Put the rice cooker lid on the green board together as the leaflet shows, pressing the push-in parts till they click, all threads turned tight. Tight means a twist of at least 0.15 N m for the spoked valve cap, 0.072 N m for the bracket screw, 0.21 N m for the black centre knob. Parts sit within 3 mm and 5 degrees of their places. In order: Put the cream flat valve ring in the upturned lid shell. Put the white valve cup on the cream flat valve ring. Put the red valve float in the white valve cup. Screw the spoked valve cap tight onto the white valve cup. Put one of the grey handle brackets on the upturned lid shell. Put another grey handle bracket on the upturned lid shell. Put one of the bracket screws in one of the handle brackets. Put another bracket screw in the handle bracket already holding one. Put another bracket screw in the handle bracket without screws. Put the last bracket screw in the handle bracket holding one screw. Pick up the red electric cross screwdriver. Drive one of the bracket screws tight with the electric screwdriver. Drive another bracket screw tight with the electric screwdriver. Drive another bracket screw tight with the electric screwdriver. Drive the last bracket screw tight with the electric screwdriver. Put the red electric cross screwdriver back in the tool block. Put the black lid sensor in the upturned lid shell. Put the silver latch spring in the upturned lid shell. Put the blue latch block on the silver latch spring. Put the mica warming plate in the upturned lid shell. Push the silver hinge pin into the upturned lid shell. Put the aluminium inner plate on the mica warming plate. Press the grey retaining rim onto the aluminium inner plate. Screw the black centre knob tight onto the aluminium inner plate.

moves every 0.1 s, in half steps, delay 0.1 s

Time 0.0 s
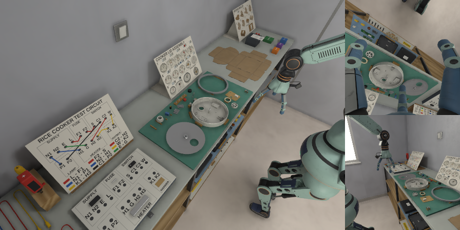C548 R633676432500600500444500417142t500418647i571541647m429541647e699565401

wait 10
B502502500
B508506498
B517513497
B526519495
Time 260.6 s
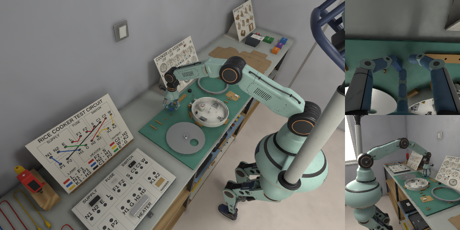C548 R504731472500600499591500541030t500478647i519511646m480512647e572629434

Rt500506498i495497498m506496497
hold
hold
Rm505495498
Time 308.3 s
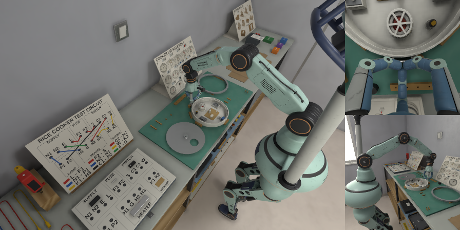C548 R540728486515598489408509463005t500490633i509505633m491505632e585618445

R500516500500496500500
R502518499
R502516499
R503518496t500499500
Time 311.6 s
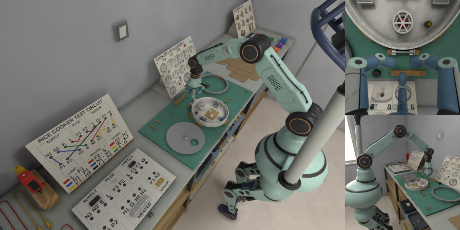C548 R540717486502600498408501461031t500477632i520511633m479512633e592604440

R500502500503500505500
hold
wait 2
Rt500493506i506504506m494503506
Rt500478514i522513514m479512514
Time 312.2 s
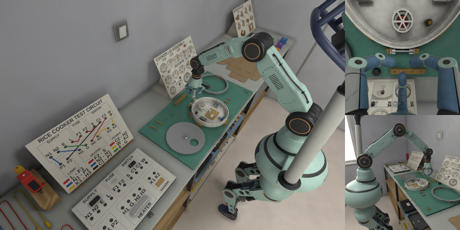C548 R540717486500600499408500461033t500475634i521512634m479512634e592603440

Rt500455515i537521515m464521515
Rt500453509i543525508m458525508
Rt500467501i529517501m471517501
Rt500482497i517510497m482510497
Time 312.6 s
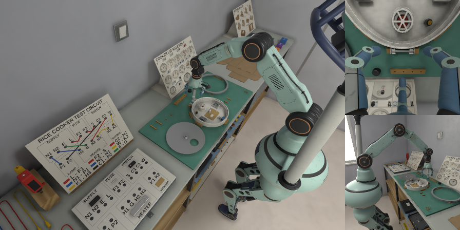C548 R540717486500600499408500461123t500430649i560535649m440535649e592603440

hold
Rt500496499m496502499
hold
R501500497t500507501i494496500m506496500
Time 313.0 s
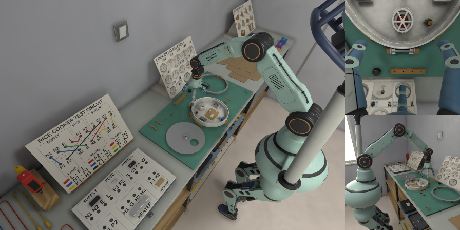C548 R540717486500600499408500461142t500418647i570541647m429541647e592603440

R498500488t500514500i489494500m511494500
R493500474t500512500i490494500
R491500457t500508499i491495499m509495499
R489502443t500505500i490494500m510495500
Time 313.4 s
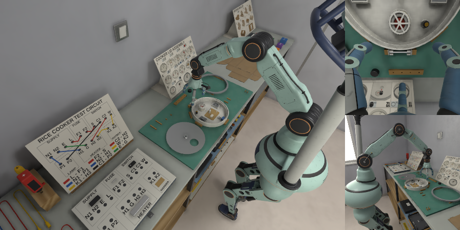C548 R539717481500600499408500461121t500432647i559534647m440534647e592601437

R488500437t500505500i490494500m510494500
R486500438t500506500i489494500m511494500
R488502437t500507500i490494500m510494500
R488500437t500508500i490494500m510494500
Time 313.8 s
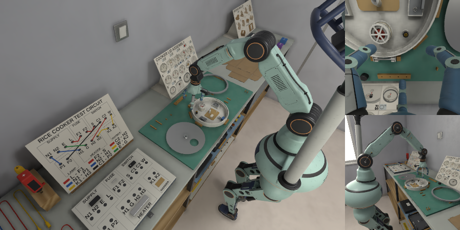C548 R536717467500600500408500461097t500439647i546527647m453527647e590597430

R488500437t500508500i490494500m510494500
R487502439t500508500i490494500m510494500
R488502437t500509500i490494500m510494500
R488500437t500509500i490494500m510494500
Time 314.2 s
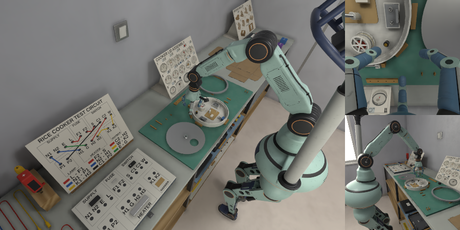C548 R534718455500600500408500461075t500448647i536521647m463521647e589594424

R486500438t500511500i490494500m511494500
R485500436t500512500i495497500m505497500
R488502437t500512500i496498500m505497500
R488502437500500500500t500513500
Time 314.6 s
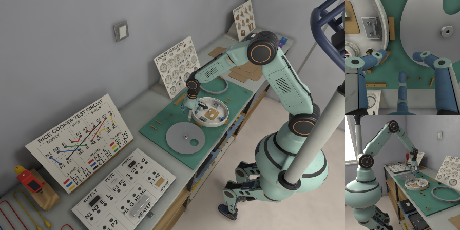C548 R530718439500600500408500461050t500463647i527515647m473516647e588593417

R489500438t500503499i494497499m506497499
R487500439t500504498i492495497m508495497
R488502437t500503499i498499499m503498499
R488504437t500507499i496498499m504497499
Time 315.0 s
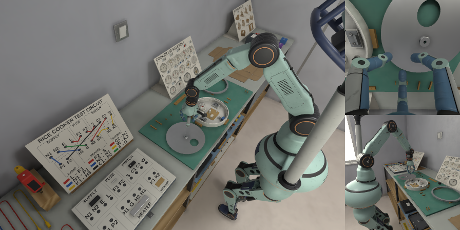C548 R528718425500600500408500461035t500470646i520512645m480512645e586592411

R488506441t500502501i504503502m496503502
R489512452
R493520470i504502501
R497522486
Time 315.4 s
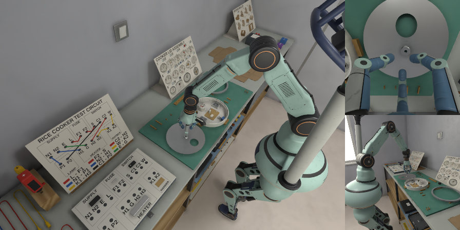C548 R526720415500600500408500461038t500472646i523514646m477514647e583593407

R500512496
Rm499500500
R500500500
hold
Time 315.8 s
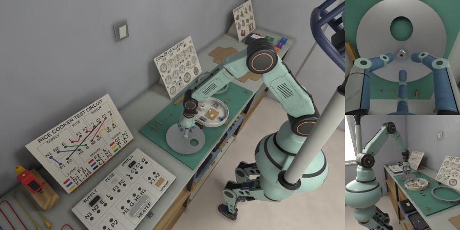C548 R526722414500600500408500461040t500472647i524514646m476514647e582594407

R500502500
R501512502
R502522504499500498500
R502530504
R501534502
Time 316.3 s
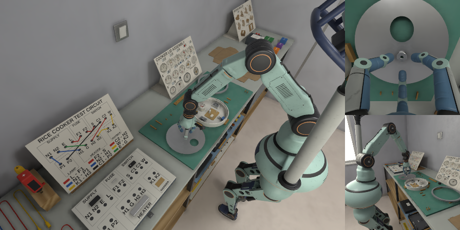C548 R526726414501600499408500461040t500472647i524514646m476514647e580596407

R500530500
R500522500
R502512499
hold
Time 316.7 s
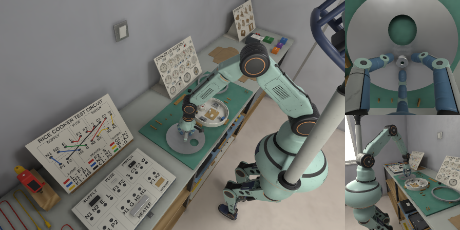C548 R526731414500600499408500461040t500472647i524514646m476514646e578599408

R502504499
hold
Rt500505500i496498500m504498500
hold
Rt500505500
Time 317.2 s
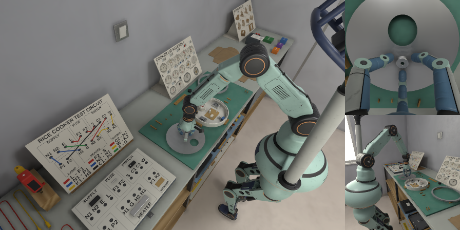C548 R526731414500600500408500461035t500475647i522513646m477514646e578599408

Rt500505500i496498500m504497500
Rt500505500i496498500
Rt500505500i496498500m503497500
Rt500505500i496498500m504497500
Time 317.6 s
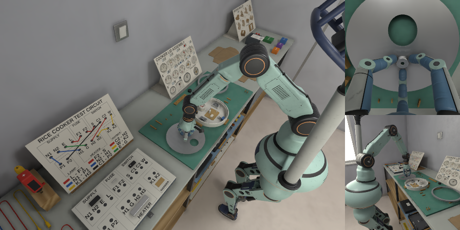C548 R526731414500600500408500461027t500481647i518511646m480512646e578599408

Rt500499500i496498500
Rt500499500i500499500m504497500
Ri501500500m504496500
Rm504497500
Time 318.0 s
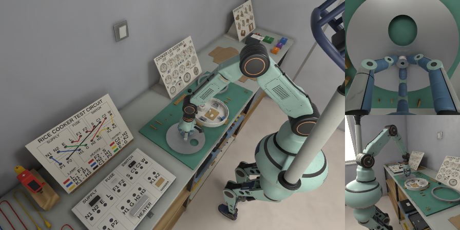C548 R526731414500600500408500461022t500481647i516509647m484510647e578599408

Rt500501500i499499500m500499500
Rt500506498i492495497m506496497
Rt500511495i486492493m512492493
Rt500514494i484490491m516489491
hold
Rm514490492
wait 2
R502490499
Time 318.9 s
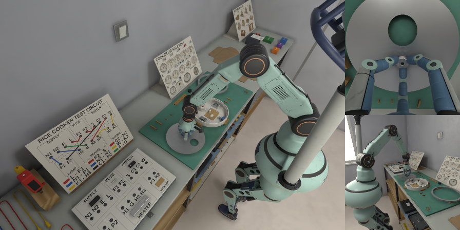C548 R526731414501600499408500461019t500482646i515509646m485510646e578599408

R502476499500502500500
R500458500
R502450504500504500500
R506454508500516500500
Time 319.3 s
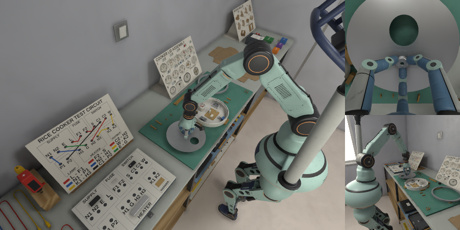C548 R526722415500600500406500465019t500482646i515509646m485509646e582594407

R512466514500528500500
R519480524500540500500
R525494532502554499500
R531498538502566499500
